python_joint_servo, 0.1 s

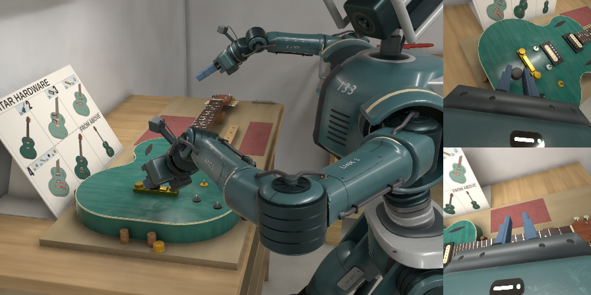R joints 90 109 -84 117 -110 44 28, 432 -540 209, 80 -16 -57, -20 -98 0, 23. L joints 89 48 -94 116 65 -40 -151, 505 55 136, 50 -59 -64, -76 -65 0, 23. Torso joints 382. Base. Camera 357 994 616, 1 -92 -39, -100 -1 1
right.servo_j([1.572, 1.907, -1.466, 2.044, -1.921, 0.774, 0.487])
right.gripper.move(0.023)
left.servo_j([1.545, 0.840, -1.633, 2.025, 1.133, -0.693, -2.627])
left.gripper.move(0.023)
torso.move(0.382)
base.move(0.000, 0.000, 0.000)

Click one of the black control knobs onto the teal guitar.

left.servo_j([1.514, 0.857, -1.627, 2.177, 1.029, -0.728, -2.525])
left.gripper.move(0.000)
